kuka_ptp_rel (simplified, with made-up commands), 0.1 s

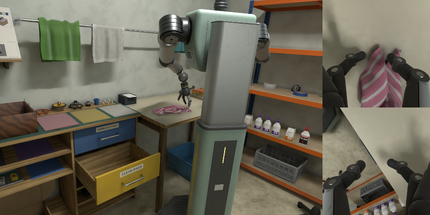R joints 63 48 -75 83 -73 -15 116, 573 -291 884, 10 11 -99, 99 6 11, 40, tips 0 -29 145, 23 100 131, 0 28 147, -23 102 129. L joints 60 -6 -71 34 -58 -23 125, 626 -92 815, 13 -28 -95, -97 -23 -6, 38, tips 0 29 145, 23 -102 129, 0 -27 147, -23 -103 129. Torso joints 833. Base. Camera -992 514 1286, 93 -22 -29, -22 -97 6

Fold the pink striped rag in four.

R: PTP_REL {A1 0.01, A2 -0.02, A3 0.00, A4 0.03, A5 -0.02, A6 -0.03, A7 0.05}
R: GRIP(39.7)
L: PTP_REL {A1 0.46, A2 -1.91, A3 0.14, A4 -5.13, A5 1.03, A6 2.32, A7 -2.67}
L: GRIP(37.1)
